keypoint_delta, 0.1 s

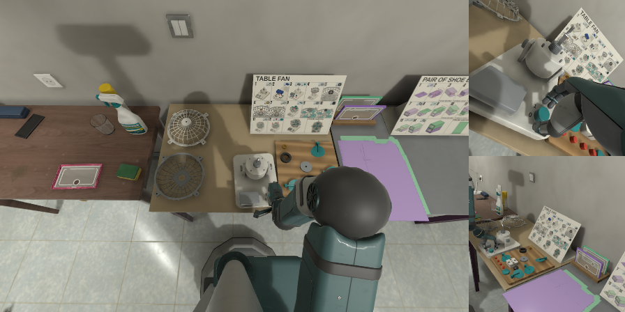R 159 831 191, 0 100 0, 13 0 99, 41, tips 15 19 124, 21 75 126, 4 75 125. Base. Head 90 65. Camera 884, 0 91 42, 100 0 0

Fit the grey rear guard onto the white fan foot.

R500486500501500503499500494t500499500i500500500m500500500 B500500500
